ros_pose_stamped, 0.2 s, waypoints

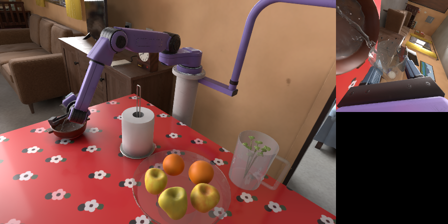R 501 -174 120, -34 -90 -28, 41 -41 81, 60. Camera 792 610 560, -64 -58 -51, -71 70 9
pose: {position: {x: 0.5006, y: -0.1741, z: 0.1197}, orientation: {x: 0.796, y: 0.080, z: -0.266, w: 0.538}}
gripper: {position: 0.0597}

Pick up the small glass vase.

pose: {position: {x: 0.5056, y: -0.1724, z: 0.1242}, orientation: {x: 0.778, y: 0.101, z: -0.298, w: 0.544}}
gripper: {position: 0.0440}
